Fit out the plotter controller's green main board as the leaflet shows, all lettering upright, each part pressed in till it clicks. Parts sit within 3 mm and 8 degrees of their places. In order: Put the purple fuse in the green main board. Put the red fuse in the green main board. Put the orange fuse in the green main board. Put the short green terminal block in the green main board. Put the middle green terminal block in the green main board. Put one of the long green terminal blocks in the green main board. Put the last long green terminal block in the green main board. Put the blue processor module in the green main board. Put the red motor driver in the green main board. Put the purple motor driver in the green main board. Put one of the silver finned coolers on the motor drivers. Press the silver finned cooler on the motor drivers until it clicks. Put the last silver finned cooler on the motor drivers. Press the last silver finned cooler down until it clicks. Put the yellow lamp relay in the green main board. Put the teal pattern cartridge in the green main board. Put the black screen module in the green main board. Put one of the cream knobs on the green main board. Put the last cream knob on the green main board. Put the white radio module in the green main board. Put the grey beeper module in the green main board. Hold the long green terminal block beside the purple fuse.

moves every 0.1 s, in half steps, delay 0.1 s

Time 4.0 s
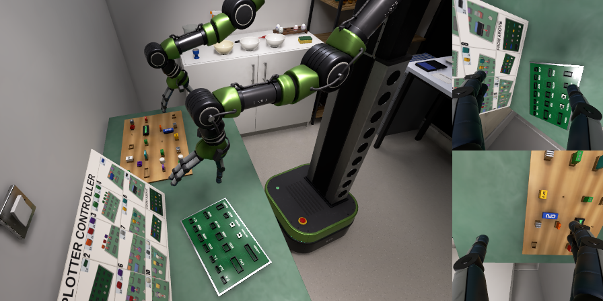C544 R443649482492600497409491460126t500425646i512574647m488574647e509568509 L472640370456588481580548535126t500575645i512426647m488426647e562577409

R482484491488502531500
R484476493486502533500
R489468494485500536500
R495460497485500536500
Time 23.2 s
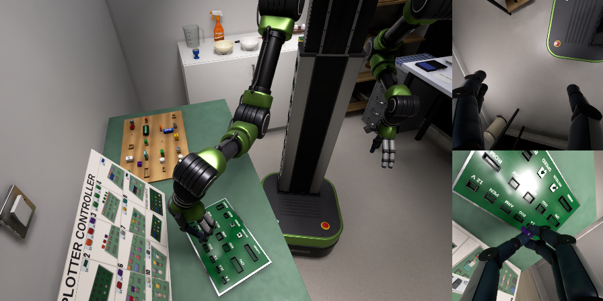C544 R477661334525596485594472479000t500495643i512508647m488500643e515623415 L646688433495593464512537592126t500575645i512426647m488426647e658615521

R514544479
R505530493
Rt500518490i500477487
R500506500
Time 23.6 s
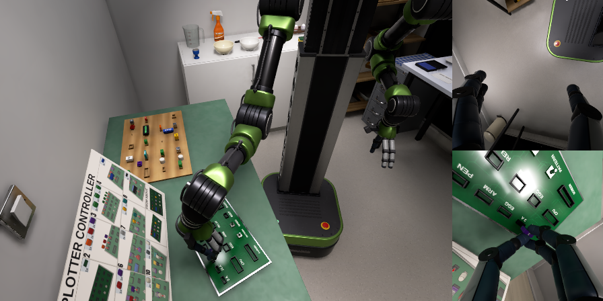C544 R481668327526595486594471481000t500495643i512508647m488500643e516621411 L646688433495593464512537592126t500575645i512426647m488426647e658615521

hold
R500500502
hold
hold
hold
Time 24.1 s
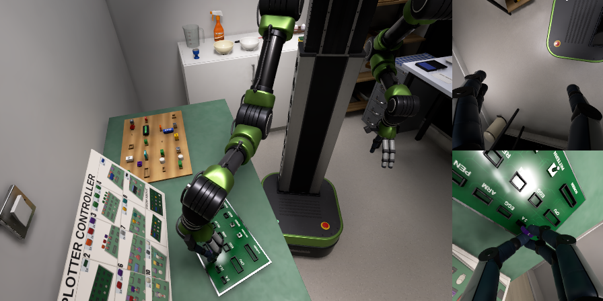C544 R481669327526595485594471481000t500495644i512508646m488500643e516621411 L646688433495593464512537592126t500575645i512426647m488426647e658615521

hold
R501498504
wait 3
R500502502499500496500
R498508500499502494500
R496512501498502492500
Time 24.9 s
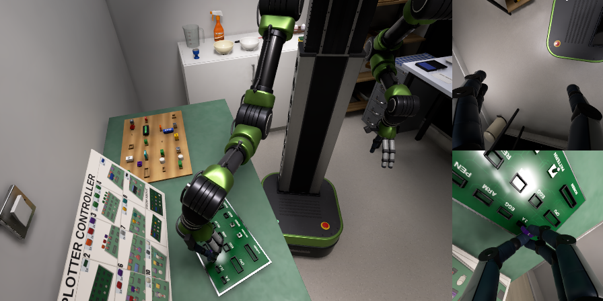C544 R481670327527595485594470481000t500495644i512508646m488500643e516621411 L646688433495593464512537592126t500575645i512426647m488426647e658615521

R496514501498504490500
Rt500517491i500476487
R498506502
R500502502
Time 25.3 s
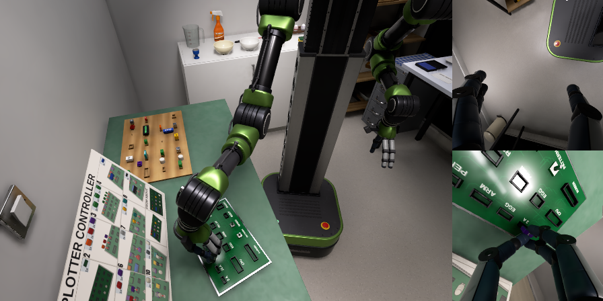C544 R480672327531594484592466480000t500495644i512508646m488500643e514620411 L646688433495593464512537592126t500575645i512426647m488426647e658615521

hold
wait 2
R500502500
R500504500
R500508500
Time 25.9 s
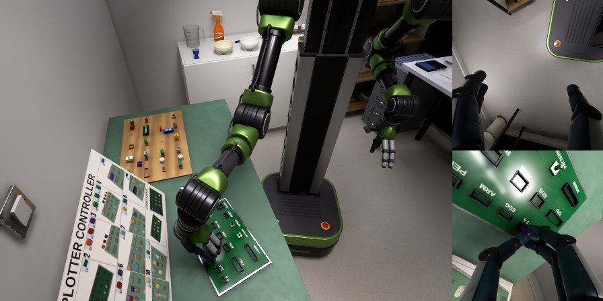C544 R480672327531594484592466480000t500495644i512508646m488500643e514620411 L646688433495593464512537592126t500575645i512426647m488426647e658615521

R500510502
R500510502
hold
hold
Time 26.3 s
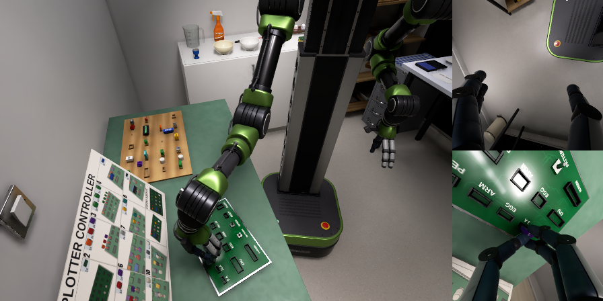C544 R480673327531594484592466480000t500495644i512508646m488500643e514620411 L646688433495593464512537592126t500575645i512426647m488426647e658615521

hold
R500508502
R502512502
R502516502t500516492i500475486
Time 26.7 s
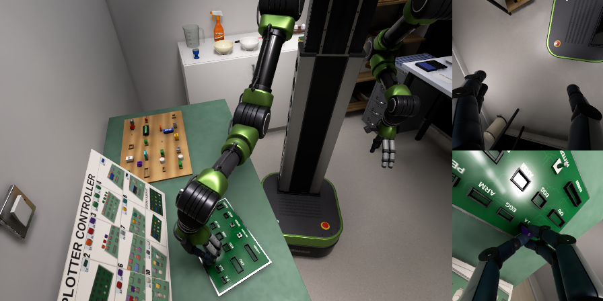C544 R480674327531594484592466480000t500495643i512508646m488500643e514620411 L647688433495593464512537592126t500575645i512426647m488426647e658615521

R502520502
R500524502
R501526504
R501528504
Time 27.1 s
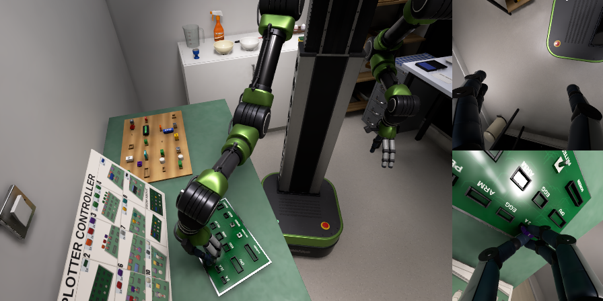C544 R480675327531594483592466480000t500495644i512508646m488500643e514620411 L647688433495593464512537592126t500575645i512426647m488426647e658615521

R501528504t500520488i500480490
hold
hold
hold
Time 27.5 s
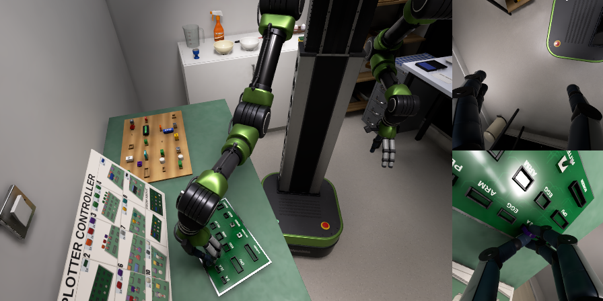C544 R479676327531594483592466480000t500497642i512510646m488500643e514620411 L647688433495593464512537592126t500575645i512426647m488426647e658615521

R500502498500500500500t500516491
hold
hold
hold
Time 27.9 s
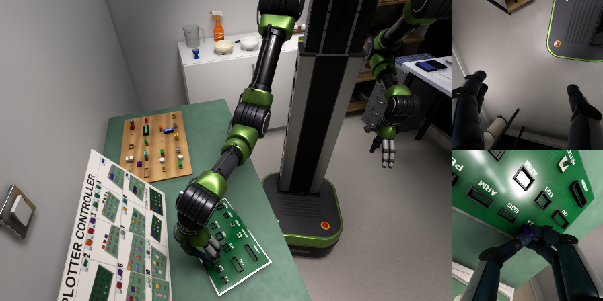C544 R479676327531594483592466480000t500498641i512511647m488500643e514620411 L647688433495593464512537592126t500575645i512426647m488426647e658615521

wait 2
Ri500479491
R500502498t500508496i500489496m500495497
R500500498t500499500i500500501m500500501
R502500498t500498500i500501500m500501500
R505502497t500497500i500503500m500502500
